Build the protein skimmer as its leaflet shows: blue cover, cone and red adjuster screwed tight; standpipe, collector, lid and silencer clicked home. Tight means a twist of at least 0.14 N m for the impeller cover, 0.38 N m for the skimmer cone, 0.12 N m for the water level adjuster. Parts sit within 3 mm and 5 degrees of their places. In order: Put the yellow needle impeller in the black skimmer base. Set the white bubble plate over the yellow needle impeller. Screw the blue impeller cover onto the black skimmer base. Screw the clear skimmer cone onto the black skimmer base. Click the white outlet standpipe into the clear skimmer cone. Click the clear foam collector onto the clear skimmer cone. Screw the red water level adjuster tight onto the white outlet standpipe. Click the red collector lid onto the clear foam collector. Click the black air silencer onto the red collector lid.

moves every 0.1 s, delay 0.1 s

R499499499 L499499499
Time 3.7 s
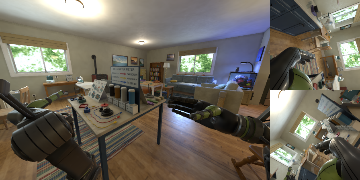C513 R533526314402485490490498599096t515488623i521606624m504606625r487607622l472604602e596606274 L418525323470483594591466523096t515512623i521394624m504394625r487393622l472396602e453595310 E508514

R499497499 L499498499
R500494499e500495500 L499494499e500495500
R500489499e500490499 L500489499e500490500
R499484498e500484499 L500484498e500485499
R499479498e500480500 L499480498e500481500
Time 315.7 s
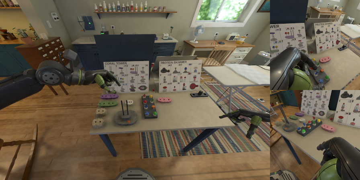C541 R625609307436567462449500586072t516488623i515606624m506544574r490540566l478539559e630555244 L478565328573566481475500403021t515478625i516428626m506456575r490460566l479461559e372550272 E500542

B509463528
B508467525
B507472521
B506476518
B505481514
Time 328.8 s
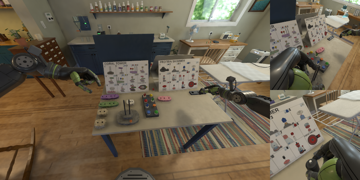C541 R622609374446566552570502571012t517529624i516567625m506545563r490543556l478542551e632555261 L453564328565567463451500413021t515478625i516428626m506456575r490460566l479461559e372553261 E500542

B488562454
B488565452
B488567451
B488569450
B488570449
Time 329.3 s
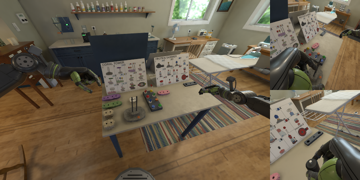C541 R622609375446566552570502571012t517529624i516567625m506545563r490543556l478542551e633555262 L453564328565567463451500413021t515478625i516428626m506456575r490460566l479461559e373553261 E500542

B487570449
B487569449
B488569449
B488569450
B488567451
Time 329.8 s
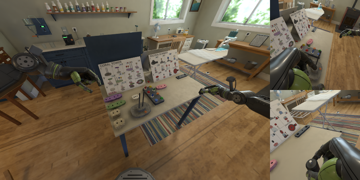C541 R622609375446566552570501571012t517529624i516567625m506545563r490543556l478542551e633556262 L453564328565567463451500413021t515478625i516428626m506456575r490460566l479461559e373553262 E500542

B488565452
B488563454
B489559457
B490556459
B490552462
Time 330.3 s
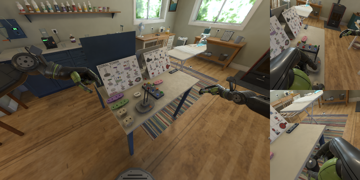C541 R622609375446566552570501571012t517529624i516567625m506545563r490543556l478542551e633556262 L453564328565567463451500413021t515478625i516428626m506456575r490460566l479461559e373553262 E500542

B491547465
B492543468
B492539472
B493533476
B494528479
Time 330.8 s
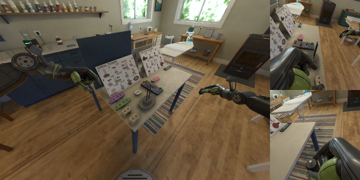C541 R622609374446566552570501571012t517529624i516567625m506545563r490543556l478542551e632555260 L453564328565567463451500413021t515478625i516428626m506456575r490460566l479461559e373553262 E500542

B495522484
B496516488
B498510492
B499505496
B500503499
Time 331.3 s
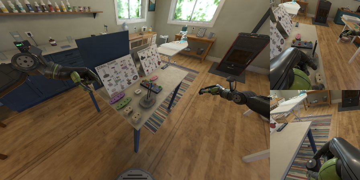C541 R623609374446566552570501571012t517529624i516567625m506545563r490543556l478542551e631555259 L453564328565567463451500413021t515478625i516428626m506456575r490460566l479461559e371553263 E500542

B500506498
B501512495
Rt503534485i506464483 B501518491
B501523489
B501528487
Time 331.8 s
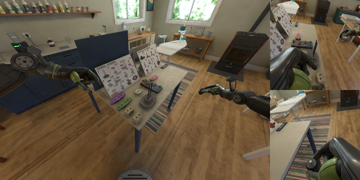C541 R622609374446566552570502571012t517529624i515566625m506545563r490543556l478542551e630555259 L452564328565567463451500413021t515478625i516428626m506456575r490460566l479461559e370553262 E500542

B502532485
B503537482
B503542480
B503546478
B503550477
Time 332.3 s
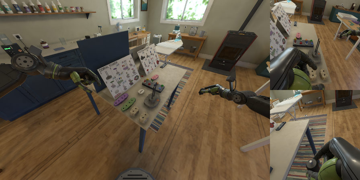C541 R622609374446566552570502571012t517529624i515566625m506545563r490543556l478542551e631555259 L453564328565567463451500413021t515478625i516428626m506456575r490460566l479461559e372553261 E500542

B503554475
B504557473
B504559472
B504562471
Rt502535485i507464483 B505565469
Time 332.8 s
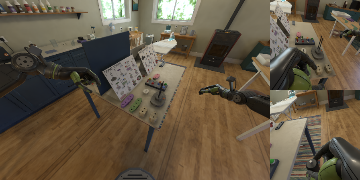C541 R622609374446566552570502571012t517529624i515566625m506545563r490543556l478542551e633555260 L453564328565567463451500413021t515478625i516428626m506456575r490460566l479461559e373553261 E500542

B505566469
B505568468
B505569468
B505569468
B505569467
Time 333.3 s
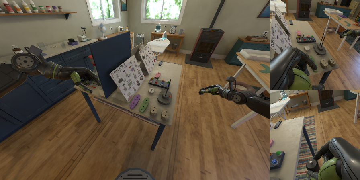C541 R622609374446566552570501571012t516529624i515566625m506545563r490543556l478542551e633555260 L453564328565567463451500413021t515478625i516428626m506456575r490460566l479461559e374553261 E500542

B505569467
B505568468
B505568468
B505565469
B505563470
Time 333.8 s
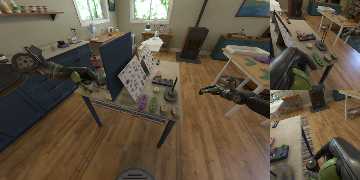C541 R622609374446566552570501571012t516529624i515566625m506545563r490543556l478542551e633555260 L453564328565567463451500413021t515478625i516428626m506456575r490460566l479461559e374553261 E500542

B504561472
B504558473
B504554474
B503552476
B503548478
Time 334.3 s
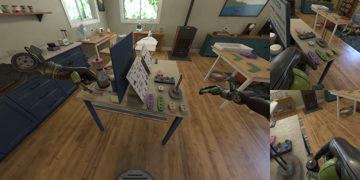C541 R623609374446566552570501571012t516529624i515566625m506545563r490543556l478542551e633555260 L453564328565567463451500413021t515478625i516428626m506456575r490460566l479461559e373553261 E500542

B503544479
B502539481
B502535483
B502530486
B502525488
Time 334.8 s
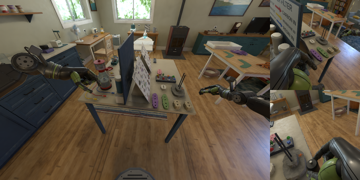C541 R623609374446566552570501571012t516529624i515566625m506545563r490543556l478542551e632555259 L453564328565567463451500413021t515478625i516428626m506456575r490460566l479461559e372553262 E500542

B501520491
Rt502534485 B500515493
B500509496
B500504498
B500503498
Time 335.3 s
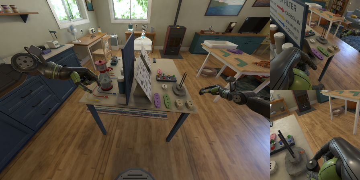C541 R623609374446566552570501571012t514529624i515566625m506545563r490543556l478542551e631555258 L453564328565567463451500413021t515478625i516428626m506456575r490460566l479461559e371553262 E500542

B501507497
B501512494
B501518491
B501524488
B501529486
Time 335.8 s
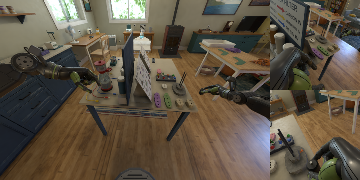C541 R622609374446566552570502571012t513529624i515566625m506545563r490543556l478542551e630555259 L452564328565567463451500413021t515478625i516428626m506456575r490460566l479461559e370553262 E500542

B502534484
B503538481
Rt506534485 B503543478
B503547476
B503551475
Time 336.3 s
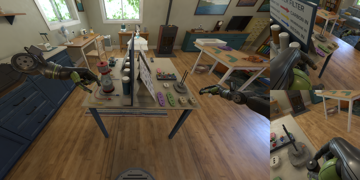C541 R622609374446566552570502571012t513529624i515566625m506545563r490543556l478542551e632555259 L453564328565567463451500413021t515478625i516428626m506456575r490460566l479461559e372553261 E500542

B503554473
B504557472
B505561470
B505564468
B504565467
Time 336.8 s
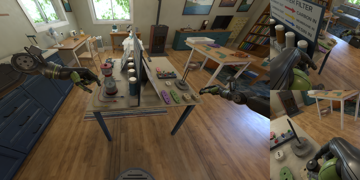C541 R622609375446566552570502571012t514529624i515566625m506545563r490543556l478542551e632555260 L453564328565567463451500413021t515478625i516428626m506456575r490460566l479461559e373553261 E500542

B505567467
B505568466
B505568466
B505569465
B505569466
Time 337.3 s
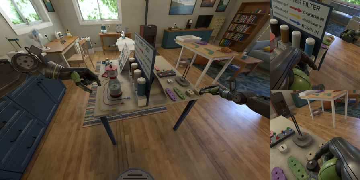C541 R622609374446566552570501571012t514529624i515566625m506545563r490543556l478542551e633555260 L453564328565567463451500413021t515478625i516428626m506456575r490460566l479461559e374553261 E500542

B505570466
B505568466
B505567466
B505564468
Rt506535485 B505562469
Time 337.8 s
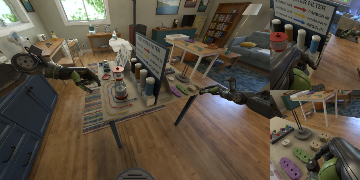C541 R623609374446566552570501571012t514529624i515566625m506545563r490543556l478542551e634555260 L453564328565567463451500413021t515478625i516428626m506456575r490460566l479461559e374553261 E500542

B504560470
B504557472
B504553474
B503550475
B503546477
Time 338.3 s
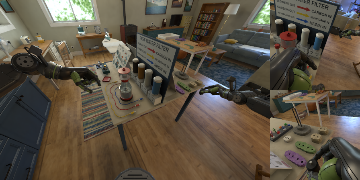C541 R623609374446566552570501571012t515529624i515566625m506545563r490543556l478542551e633555260 L453564328565567463451500413021t515478625i516428626m506456575r490460566l479461559e373553261 E500542

B503542479
B502537481
B502532484
B502527487
B501523489
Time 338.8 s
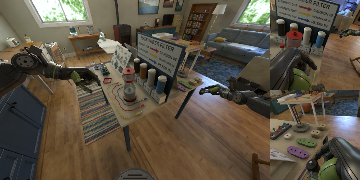C541 R623609374446566552570501571012t515529624i515566625m506545563r490543556l478542551e632555259 L453564328565567463451500413021t515478625i516428626m506456575r490460566l479461559e372553262 E500542

B500518491
B500511494
B501506497
hold
hold
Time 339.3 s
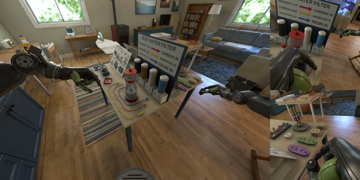C541 R623609374446566552570501571012t515529624i515566625m506545563r490543556l478542551e631555258 L453564328565567464451500413021t515478625i516428626m506456575r490460566l479461559e371553263 E500542

hold
hold
hold
hold
hold
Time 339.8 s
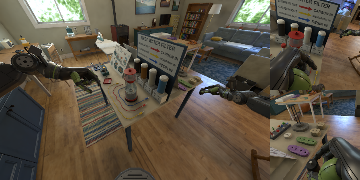C541 R622609374446566552570501571012t515529624i515566625m506545563r490543556l478542551e630555258 L453564328565567463451500413021t515478625i516428626m506456575r490460566l479461559e370553262 E500542

hold
hold
R493497495 L503503505500497500500
R484494489500499500500 L508509513500494500500
R472491481500498500500 L516517524500489499500
R461488474500498500500 L522523534500484499500
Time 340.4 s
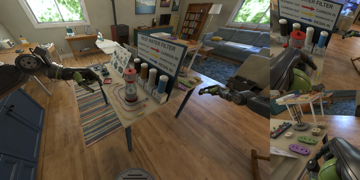C541 R619608372446566551570502572012t515529624i515566625m506545563r490543556l478542551e631555256 L455566331566567466454500411021t515478625i516428626m506456575r490460566l479461559e371553264 E500542

R454487470500497500500 L526527539500481499500
R452486470500497500500 L527529541500480499500
R451485471500497500500 L527528540500480499500
R449484474500496500500 L525525538500481499500
R447482478500496500500t506535485 L519518528501486499500e516500522
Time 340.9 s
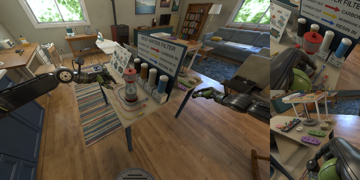C541 R596601357444566549566501575012t515529624i515566625m506545563r490543556l478542551e633553245 L469581353575566489486500401022t515478625i516428626m506456575r490460566l479461560e378557277 E500542

R446480483500497501500 L512511517501491499500
R445478488500496501500 L505505508501495500500
R445476492500496500500 L501501502500497500500
R445475496500496500500e493500536 L499499500500499500500
R446475499500497500500e489496543 L499499499
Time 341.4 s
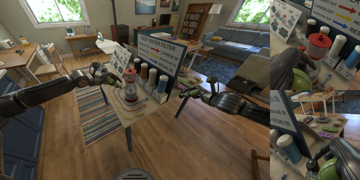C541 R567590348440566546562501579012t517529624i515566625m506545563r490543556l478542551e632553250 L475587362576565501501500400022t515478625i516428626m506456575r490460566l479461560e383557284 E500542

R447474503500497500500e485496547 L499499499
R448473505499496500500e480495550
R448473508499496500500e474492550
R448473511500497500500e470490551
R449473515501497500500e464487549
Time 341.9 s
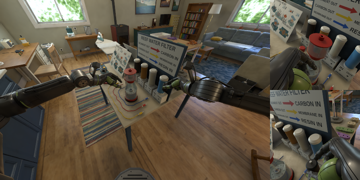C541 R539577350438567541557502582012t517529624i515566625m506545563r490543556l478542551e623551275 L475587362576565501501500400022t515478625i516428626m506456575r490460566l479461560e383557284 E500542

R451475518501497500500e462488544
R452476523500497501500e459487540
R455479528500497501500e460488534
R460482535500496500500
R465486541501496500500
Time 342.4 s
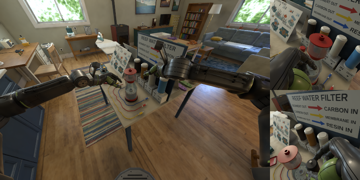C541 R512564362436566538552502585012t517529624i515566625m506545563r490543556l478542551e602543298 L475587362576565501501500400022t515478625i516428626m506456575r490460566l479461560e383557284 E500542

R470489547501497500500t503535485
R475494549500498500500e460496519
R479498549501498501500
R482502544501498501500
R490510527501499500500
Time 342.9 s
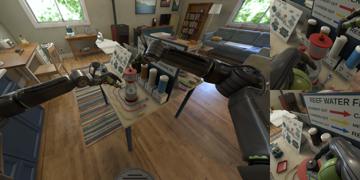C541 R495560387434567534547502588012t517529624i515566625m506545563r490543556l478542551e581541309 L475587362576565501501500400022t515478625i516428626m506456575r490460566l479461560e384557283 E500542

R498513510
R503510501
hold
hold
hold
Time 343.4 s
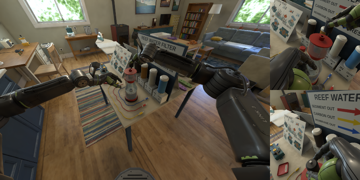C541 R491565394433566533546501589012t517529624i515566625m506545563r490543556l478542551e575544311 L475587362576565501501500400022t515478625i516428626m506456575r490460566l479461560e383557283 E500542

hold
hold
R503499499t502535485 L502499499
R504499499 L503499499
hold
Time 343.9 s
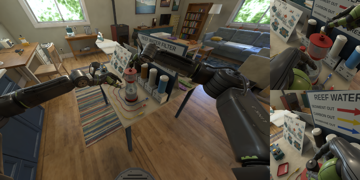C541 R492565394433567534546501589012t516529624i515566625m506545563r490543556l478542551e575545311 L475587362576565501501500400022t515478625i516428626m506456575r490460566l479461560e384557283 E500542

hold
hold
R498499500501500501500
R495500501502500502500
R494501502503500502500
